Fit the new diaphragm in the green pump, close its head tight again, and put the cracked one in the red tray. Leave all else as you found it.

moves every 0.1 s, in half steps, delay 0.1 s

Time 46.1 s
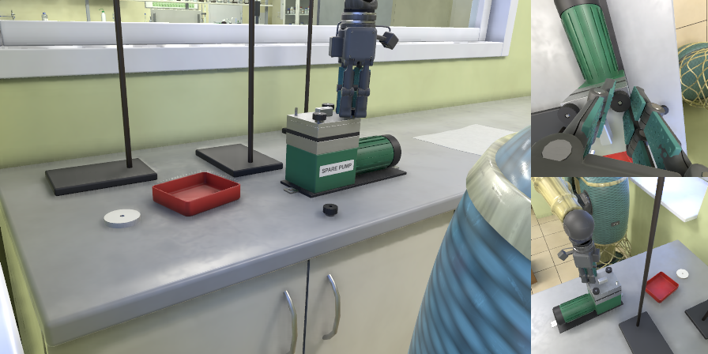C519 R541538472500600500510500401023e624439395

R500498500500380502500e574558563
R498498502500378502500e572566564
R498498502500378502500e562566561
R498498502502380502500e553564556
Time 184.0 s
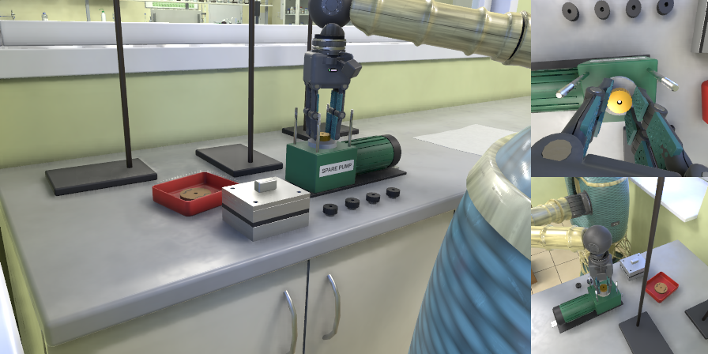C519 R528550473500600500402500482028e645514451

R500500500500606502500e503486494
R500500500500604502500
R500500500500604502500e505486493
R500500500500606502500
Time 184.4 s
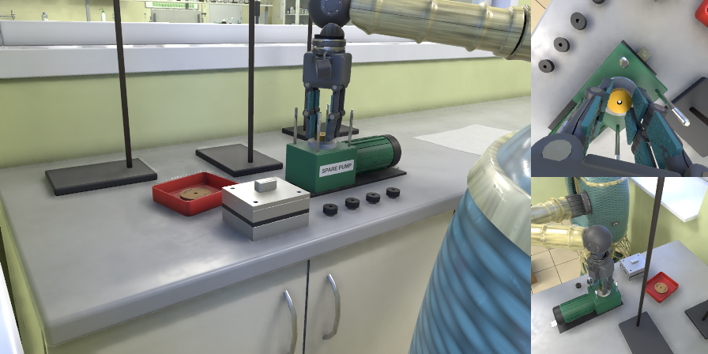C519 R528550473500600500417500556028e646510450

R500500500500604502500e501486494
R500500500500604502500
R500500500500604502500e503484492
R500500500500604502500
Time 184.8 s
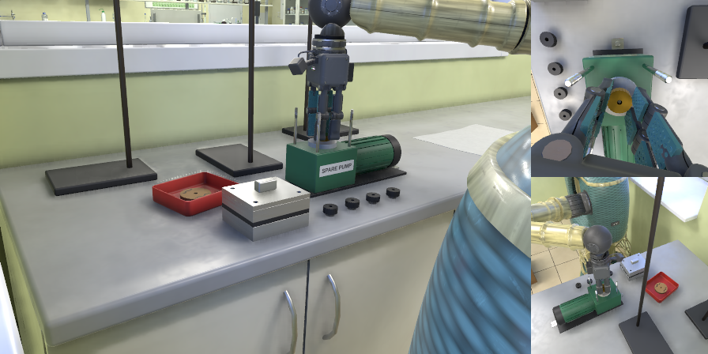C519 R528550473500600500481500598028e646507449

R500500500500604502500e501482492
R498500500498604502500
R498500500498604502500e499484494
R498500500498604502500
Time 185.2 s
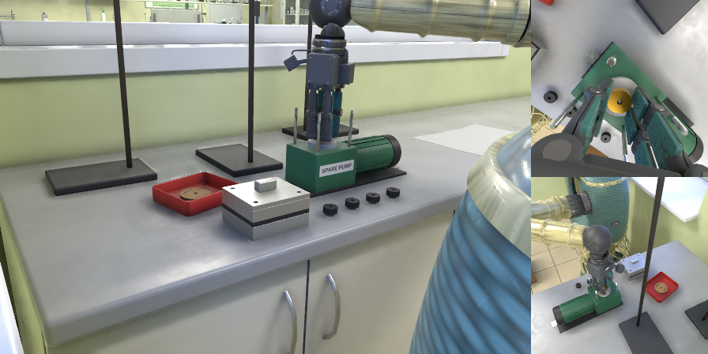C519 R528550473500600500555500584028e646503447

R500500500498604502500e499482492
R500500500500604502500
R500500500500604502500e501480490
R498500500500604502500
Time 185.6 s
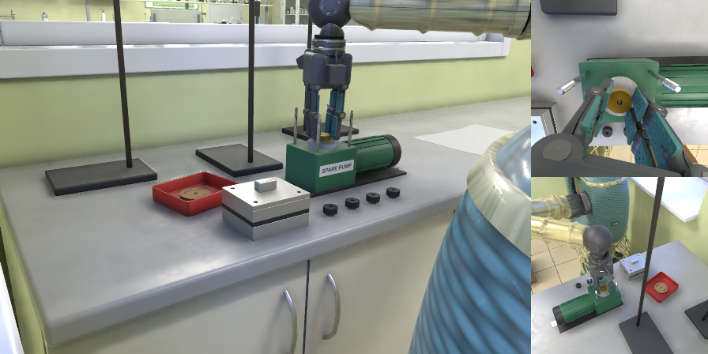C519 R528550473501600500598499521028e646498445

R498500500500604502500e499480490
R498500500499604504500
R498500500499606504500e502478486
R498500500500604502500
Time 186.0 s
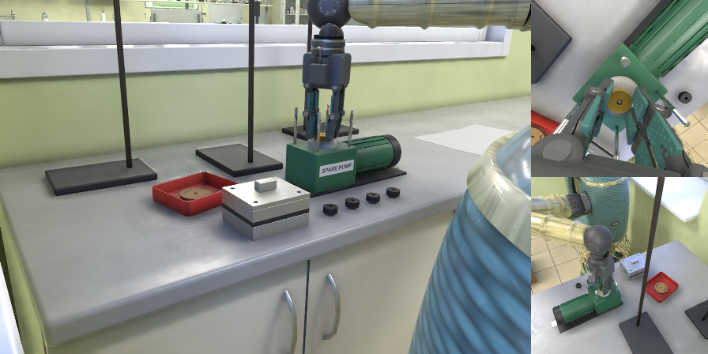C519 R528550473501600500584499446028e645493442

R498500500500606502500e498474486
R498500500500604502510
R498500500500572502500
R498500500500530500500e500496498
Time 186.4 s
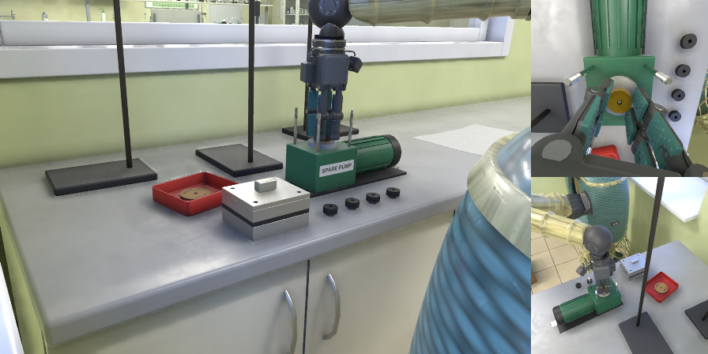C519 R528550473500600500521500402029e644487439

R500500498
R502500500500496500500
R500498498500462500500
R498498498502420500500e507524511
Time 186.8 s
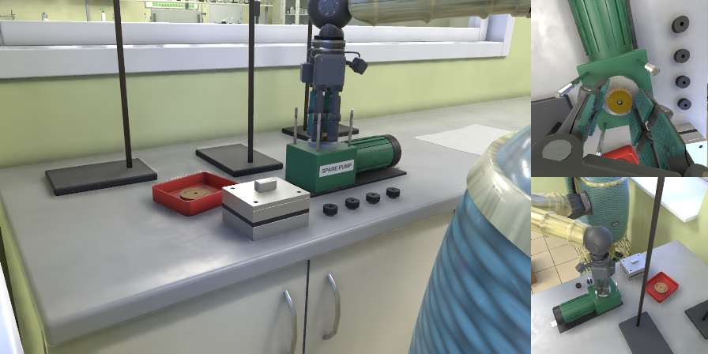C519 R528550473500600500509500400038e644486439

R500500500502398500500
R500500500500396498500e506530517
R500500500500396498500
R498500500500396500500e504528513
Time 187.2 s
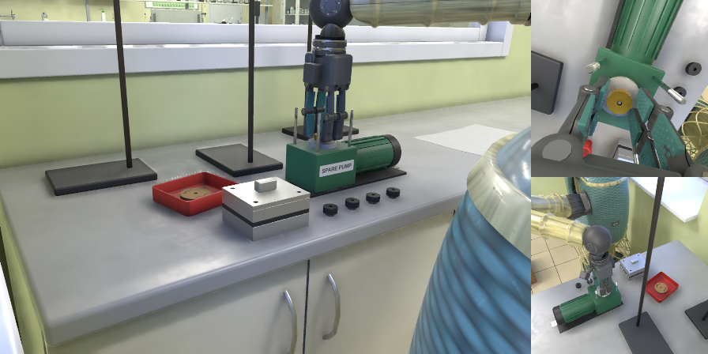C519 R528550473500600500569500428038e645492442

R500500498502396500500
R500498498502396498500e502526512
R498498500502396498500
R498500500500396498500e500524512
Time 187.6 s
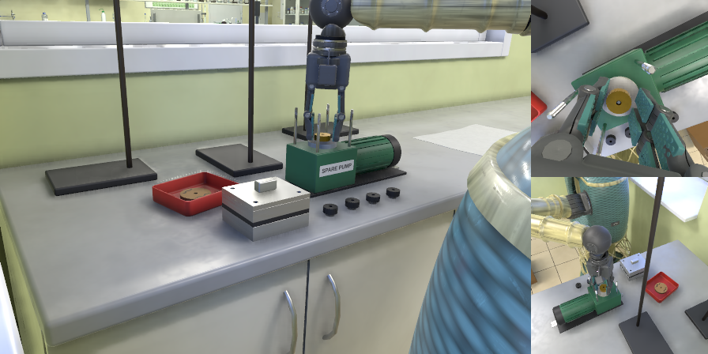C519 R528550473500600500600500498038e646497444

R500500500500398498500
R500500500500396500500e501522510
R500498498502396500500
R500500498502396498500e501522508
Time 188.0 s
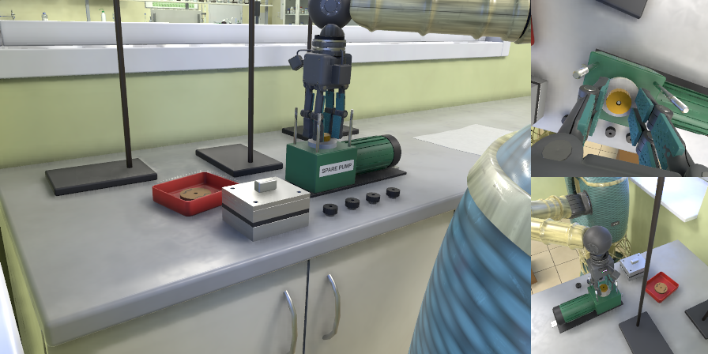C519 R528550473500600500573500568038e646502446

R498500498502398498500
R498500500500398498500e499518508
R500498500500396498500
R500500500500396500500e501520508
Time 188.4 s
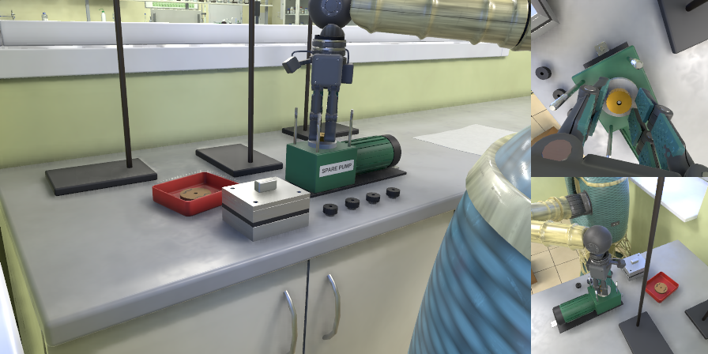C519 R528550473500600500504500600038e646506448

R500500498502396500500
R500500500502398498500e499520508
R500498498502396498500
R498500498500396498500e497518508
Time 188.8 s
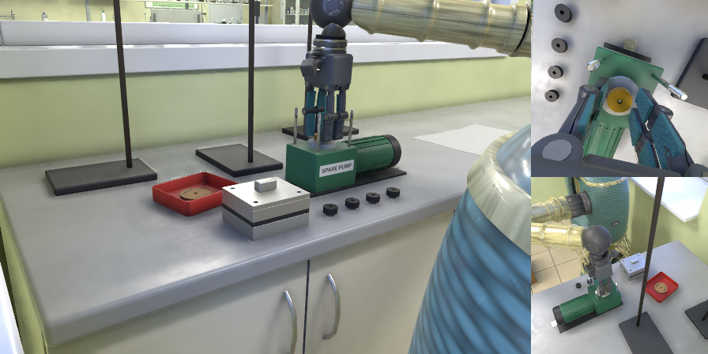C519 R528550473500600500433500574038e646510450

R500498498500396498500
R498500500500396498500e497516506
R498498500502398500462
R498500500502424500500
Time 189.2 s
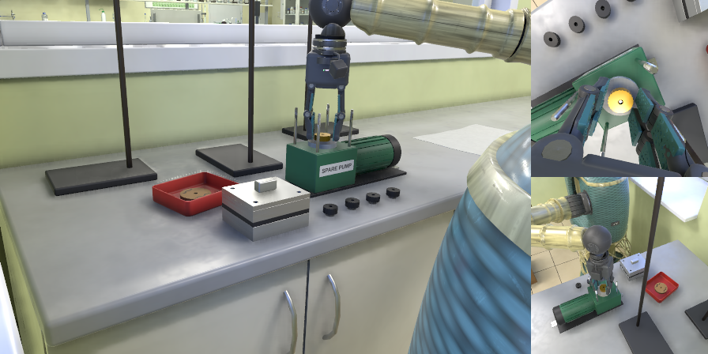C519 R528550473500600500400500505038e646513451

R500498498500464500500
hold
hold
R500500498500528500500e500504502
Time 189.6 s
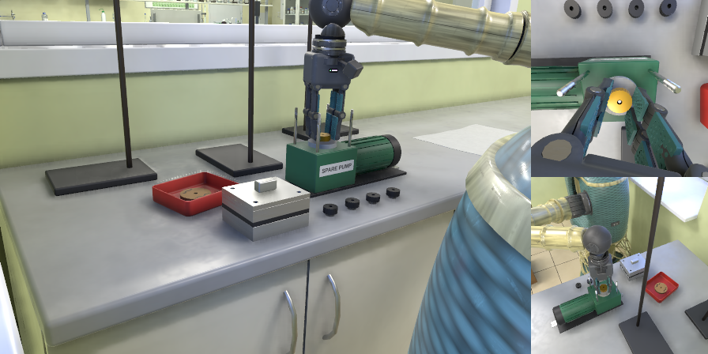C519 R528550473500600500405500470028e646514451

R500500498500570500500
R500500498500596500500
R500500498498604502500e503486494
R500500498498606502500
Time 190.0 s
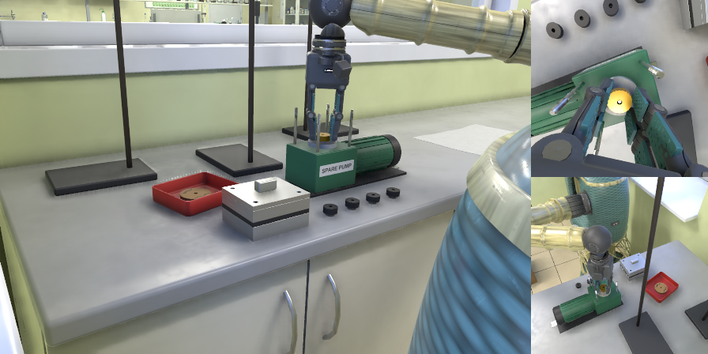C519 R528550473500600500401500512028e646512451

R500500498500606502500e503488494
R500500498500606500500
R500500500500604502500e501486494
R500500500500604502500
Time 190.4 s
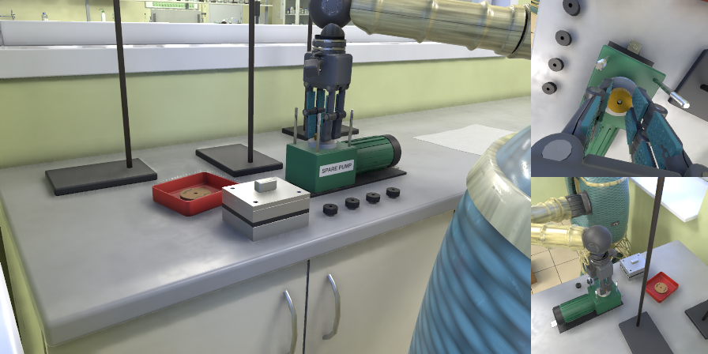C519 R528550473500600500438500579028e646509449

R500500500500604502500e501484494
R498500500498604502500
R498500500498606502500e501482492
R498500500498604502500
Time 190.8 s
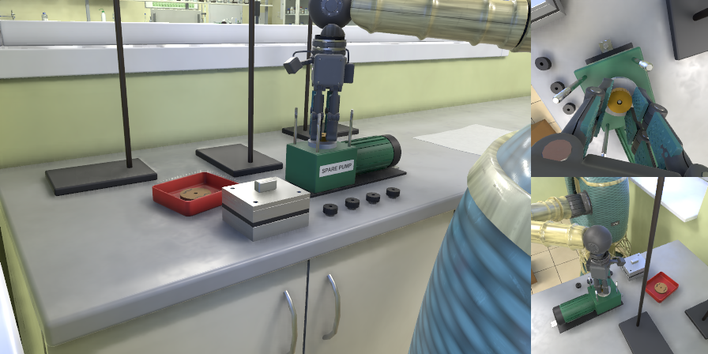C519 R528550473500600500511500599028e646506448

R498500500498602502500e497484494
R498500500498604502500
R498500500498604502500e499482492
R498500500500606502500
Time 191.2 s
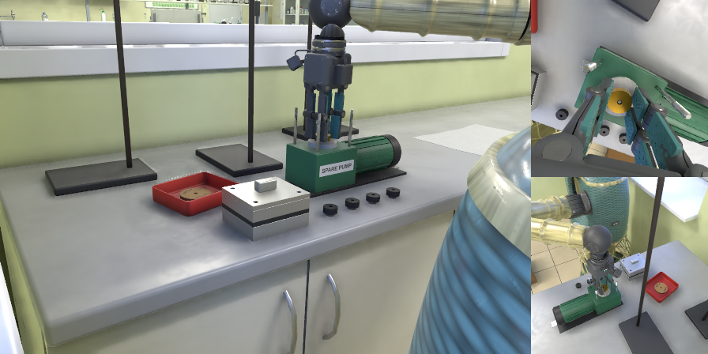C519 R528550473500600500578500563028e646501446

R500500500500604502500e501484492
R500500500500602502500
R498500500500604502500
R498500500500606502500e500478488
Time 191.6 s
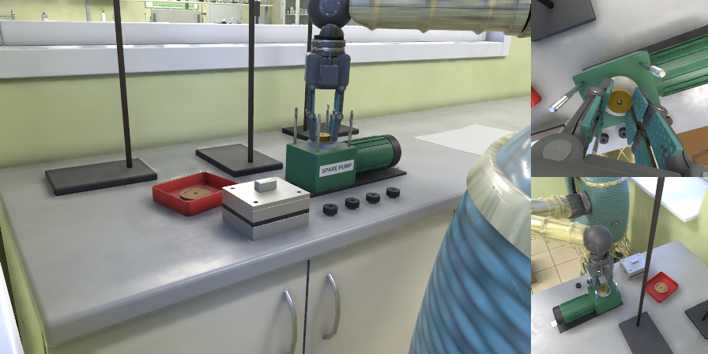C519 R528550473501600500600499490028e645497444

R498500500500604502500
R500500500499604504500e502478488
R500500500499606504500
R498500500500608502500e496474485
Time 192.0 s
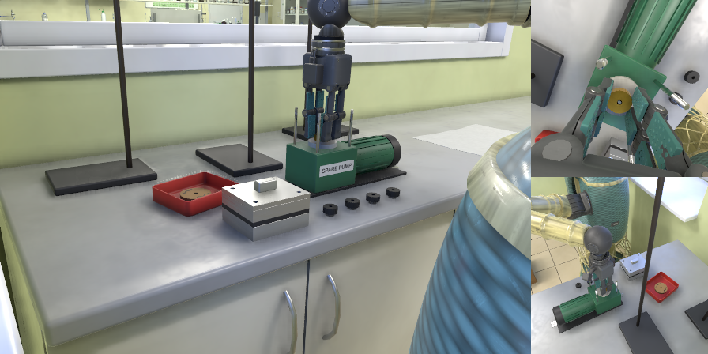C519 R528550473500600500563500423028e645491441

R498500500500594500500
R498500500500564500500
R498500500500540500500
R498500500500530500500
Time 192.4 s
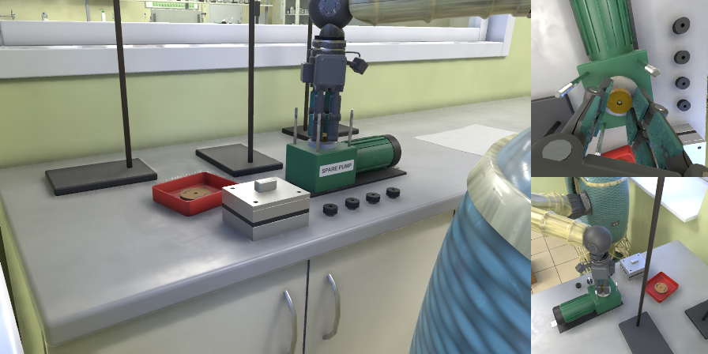C519 R528550473500600500506500400029e644486438

R496500497500526500500e490466483
R497502495500524500500e470416451
R497502495500524500500e452384427
R497502495500526500500e442386421
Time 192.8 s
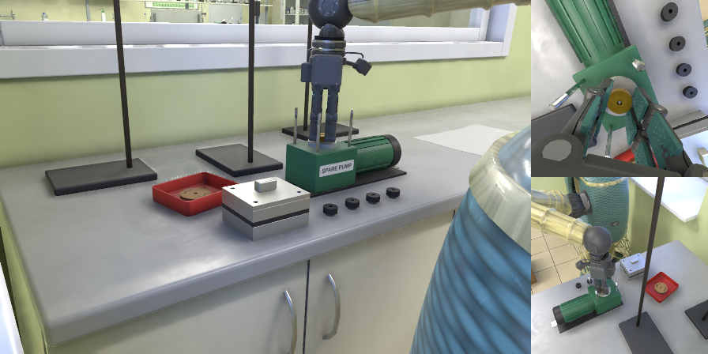C519 R528550473500600500486500401028e641477433

R499500496500526498500e436400424
R499500496500528498500e433414428
R498500498500522500500e447440446
R498500498500512500500
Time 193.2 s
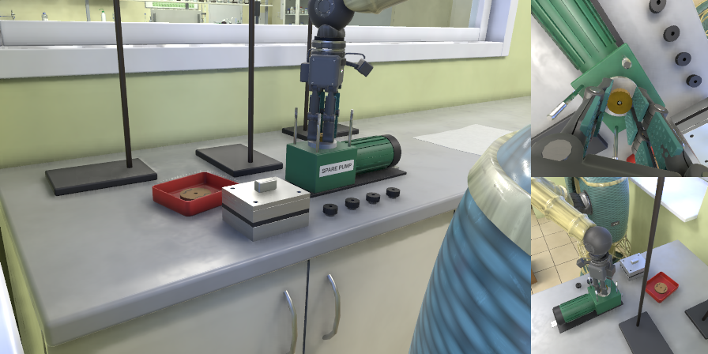C519 R528550473500600500469500405029e629456418

hold
hold
R498500498500502500510
hold
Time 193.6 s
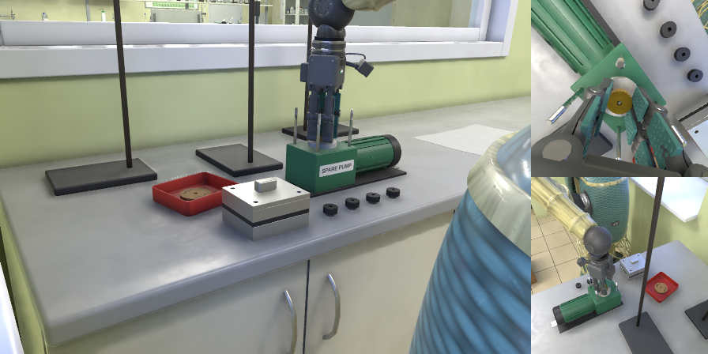C519 R528550473500600500465500406028e625452415

hold
hold
R500494498
R500476498e489482480
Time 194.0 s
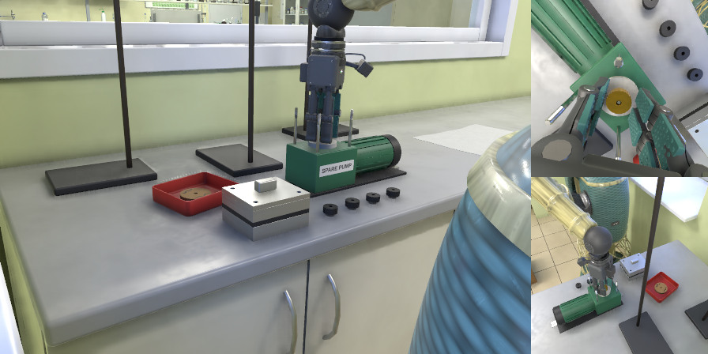C519 R528550473500600500464500407039e625452414

R500454500e475464458
R498430500e466452441
R495416493500498500500
R485418474500488500500
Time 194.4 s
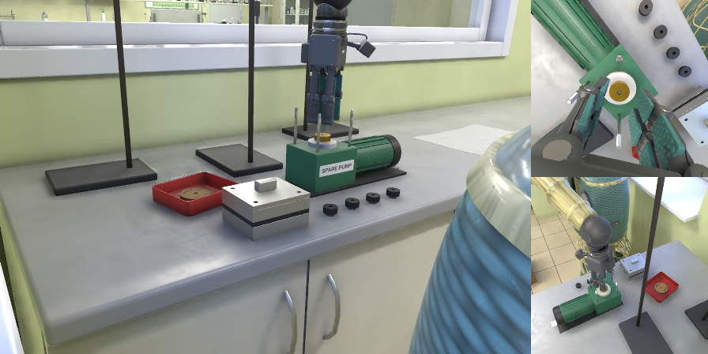C519 R528539473500600500464500407039e621445407

R472434452500476498500e504484474
R456464423500464498500e500490482
R441488399500452500540e498492488
R438498391500448500540e493494491
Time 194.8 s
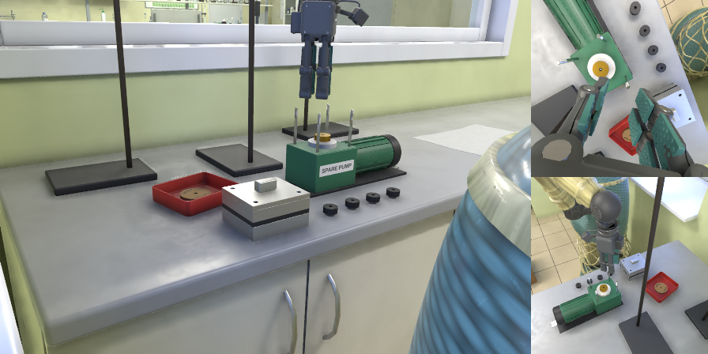C519 R521528460500600500485500401039e621441400

R440498391500448500540e489496494
R440500393500448500540e484498498
R442508397498446500530e481500505
R450536412498446502500e477508521
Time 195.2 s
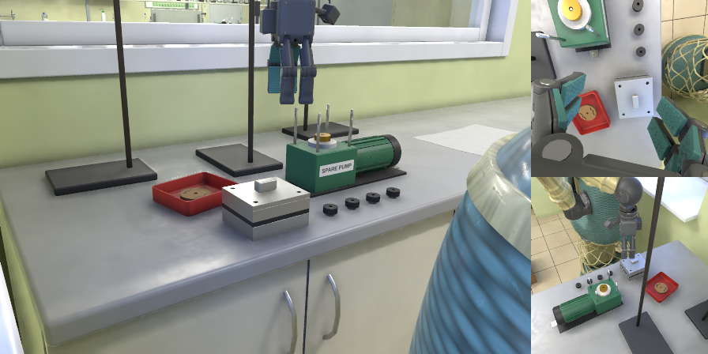C519 R508528437500600501524501403103e618440398

R461570434498450502500e475516535
R477600460498460502500e472524545
R489610480498472502500e471528547
R497596494e475524537
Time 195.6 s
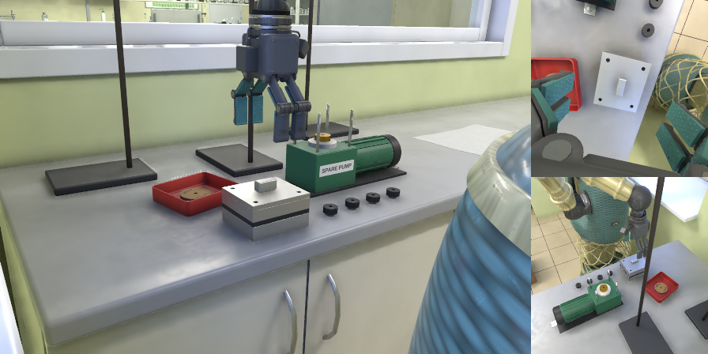C519 R501544424500600500554500416112e612442403

R500570498500496502500e481516524
R500536498
R500510498500500500500
hold
